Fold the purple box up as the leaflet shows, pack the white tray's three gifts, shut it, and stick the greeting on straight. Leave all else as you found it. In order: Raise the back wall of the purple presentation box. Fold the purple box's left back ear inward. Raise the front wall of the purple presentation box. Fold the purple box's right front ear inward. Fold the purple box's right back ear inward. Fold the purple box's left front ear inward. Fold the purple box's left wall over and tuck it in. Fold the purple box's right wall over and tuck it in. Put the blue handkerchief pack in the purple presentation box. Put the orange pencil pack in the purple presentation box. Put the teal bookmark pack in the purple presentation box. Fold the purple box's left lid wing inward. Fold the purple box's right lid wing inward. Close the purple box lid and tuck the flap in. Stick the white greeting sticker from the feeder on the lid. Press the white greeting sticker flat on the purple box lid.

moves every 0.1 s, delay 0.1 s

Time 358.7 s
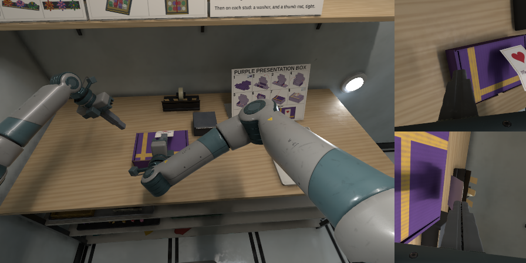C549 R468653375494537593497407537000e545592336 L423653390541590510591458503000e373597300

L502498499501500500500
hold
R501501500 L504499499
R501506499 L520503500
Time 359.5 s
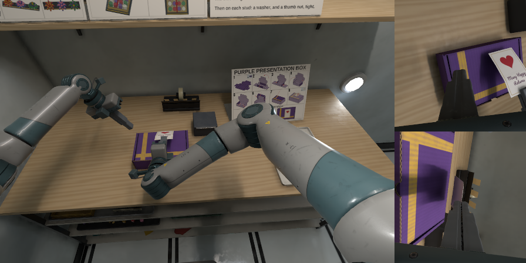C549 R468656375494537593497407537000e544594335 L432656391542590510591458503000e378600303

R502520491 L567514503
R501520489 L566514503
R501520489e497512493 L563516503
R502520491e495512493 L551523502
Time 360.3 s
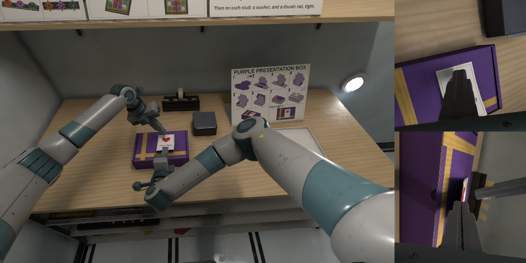C549 R467669370494537593497407537000e542603330 L465668393542590510591458503000e397609310

R500500498499500500500
hold
R501499499
R501499499500500501514 L501501499
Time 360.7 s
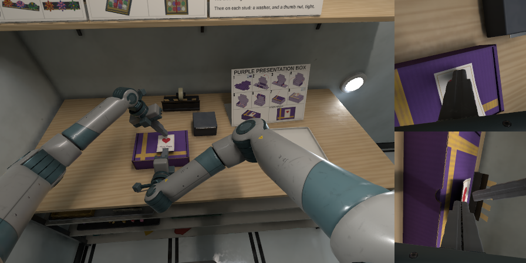C549 R467670370494537593497407537000e542603330 L466670393542590511591458502000e398610310

L501509499
R501499499 L501518499
L501517499
L501511499
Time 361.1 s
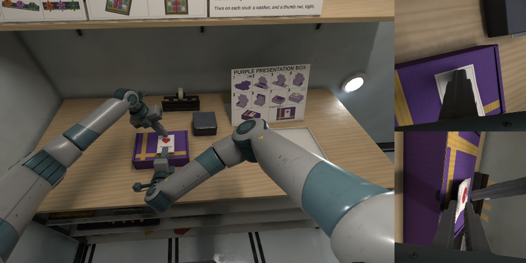C549 R467670370494537593498407537014e542603330 L466673393542590511591458502000e399611310

hold
R501499498
R502497490
R503494481
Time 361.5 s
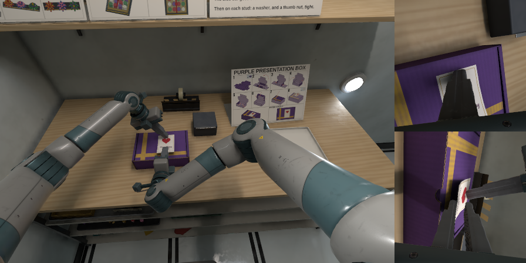C549 R467670370494537593498407537014e542603331 L466674393542590511591458502000e399611310

R505491472
R510488471 L501503499
R525484480e516493507 L501496499
R542479492 L501490496
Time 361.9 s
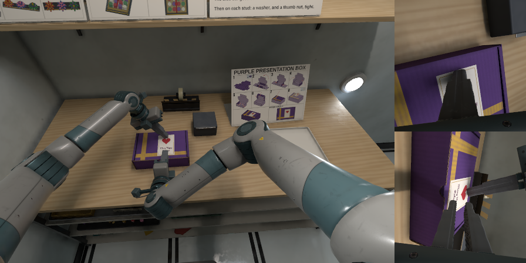C549 R469668362493537592498407537014e544604330 L466674393542590510591458502000e399611310

R555474502 L502489485e488498495
R561472506 L503492474
R563470508e557472516 L503503473
R564471508e564478509 L502511481
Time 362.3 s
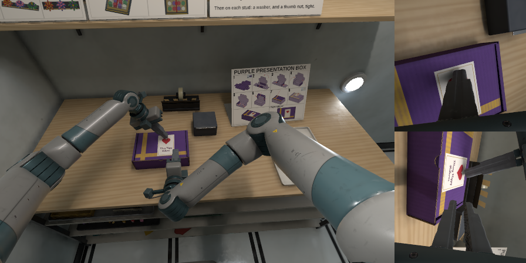C549 R484660361493538592498407538014e559597335 L466672388541590511591458503000e394611307

R564471509e569482503 L501512491
R561474509e572487497 L502507497
R545480506e554492495 L502496498
R527488503e532496496 L502489496
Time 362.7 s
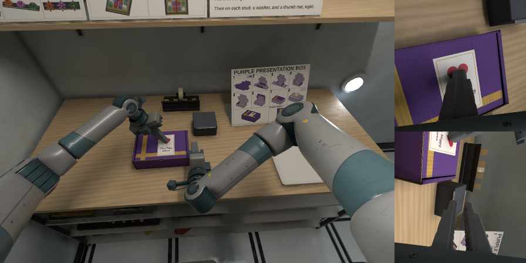C549 R501653364494538592498407538014e575593336 L466674386542590511591458502000e394613306

R511494501e513499498 L503489484
Re504500499 L502492474
L501504474
L501512482
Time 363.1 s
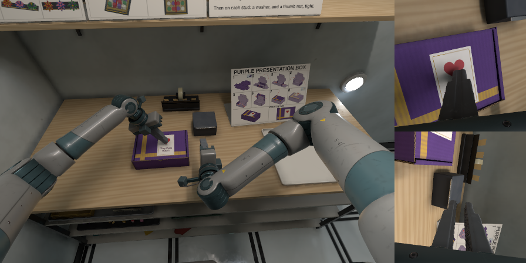C549 R508650365494538592498407538014e582592334 L466672382541590511591458502000e391613304

L501513492
L501508497
L501496498
L501489496
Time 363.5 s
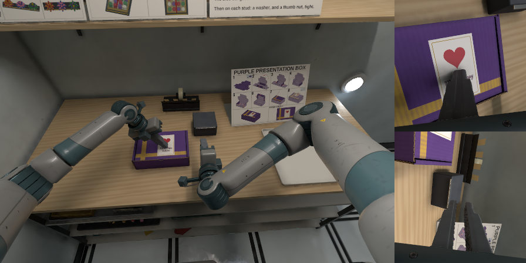C549 R508650365494537593498407537014e583592335 L466674379542590511591458502000e390615302

L502488485
L503491475
L502503474
L502513482
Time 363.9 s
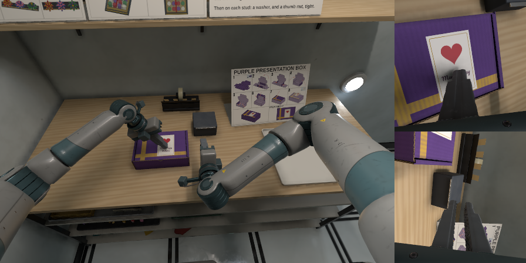C549 R508650365494537593498407537014e583592334 L467672374541590511591458503000e387615298

L501514491
L501508497
L501495499
L501486499
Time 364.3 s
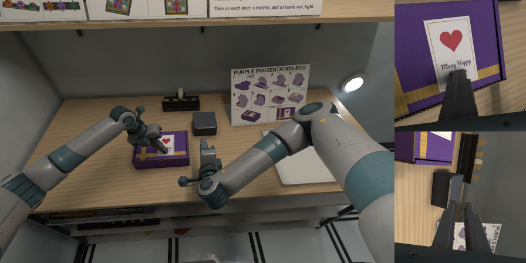C549 R508650365494537593498407537014e583592335 L467675372542590511591458502000e386616297

L501476499
L500470499
L500476499
L500485499
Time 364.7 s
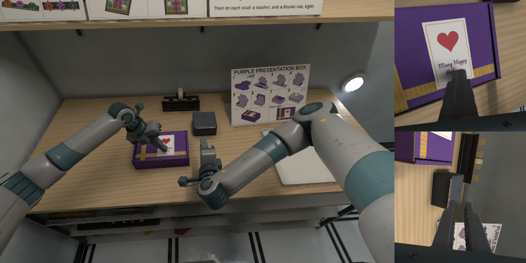C549 R508650365494537593498407537014e583592335 L467668371541590511591458502000e385614298

hold
hold
hold
hold
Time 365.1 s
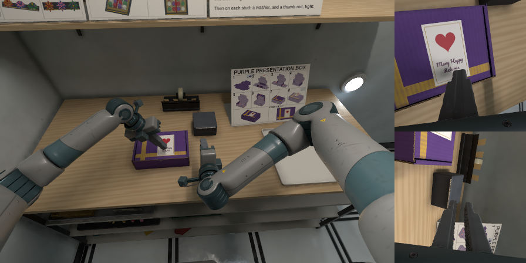C549 R508650365494537593498407537014e583592335 L467666371542590511591458502000e385613299

R501499499500500500540 L488481499500500500540
R501499499500500500540 L474465499500500500540
R500499499500500500540 L455459502500500500540
R500499499500500500516 L442466504500500500533
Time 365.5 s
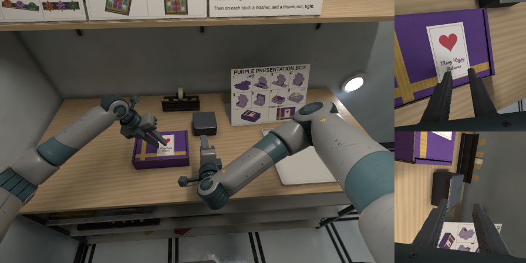C549 R508650365494537593498407537054e583592335 L463660371542590511591458503040e383612299

L432476507
R500499499 L428482508e468476486
L427484509e470476486
L427485510
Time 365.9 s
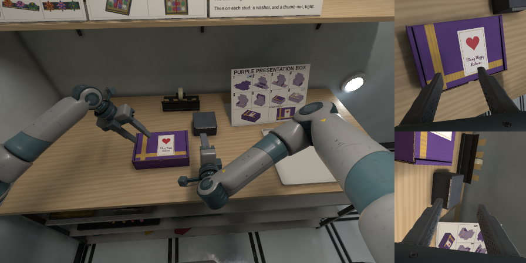C549 R508650365494537593498407537059e583592335 L443653374542590511591458503060e372604295

L427486510
L430487509
L448490506
L470493503
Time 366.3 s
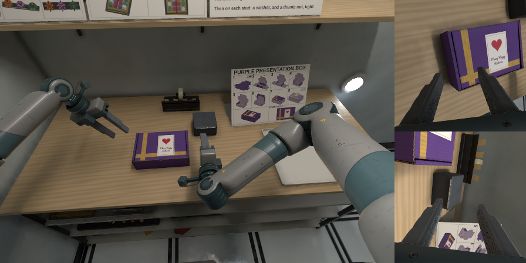C549 R508650365494538592498407537059e583592335 L421649378542590511590458503060e364598291

hold
hold
hold
hold
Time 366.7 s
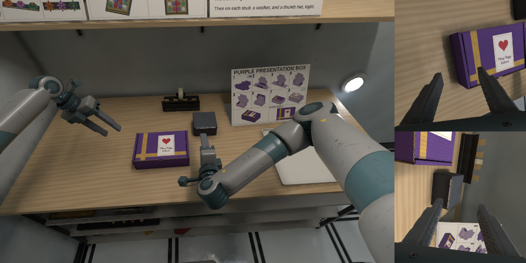C549 R508650365494538592498407537059e583592335 L415648378542590511591458503060e362596290

hold
hold
hold
hold
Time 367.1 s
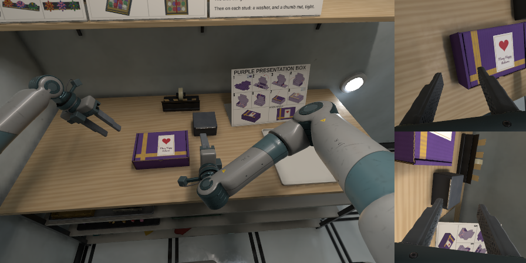C549 R508650365494538593498407537059e583592335 L415648378542590511591458503060e362596290

hold
hold
hold
hold
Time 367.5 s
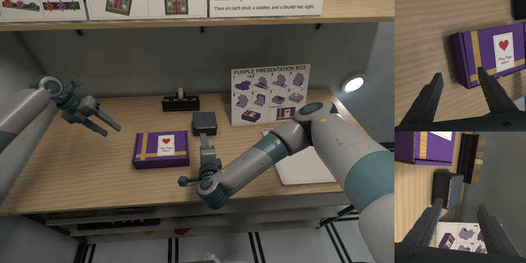C549 R508650365494538592498407537059e583592335 L415648378542590511591458503060e362596290

done
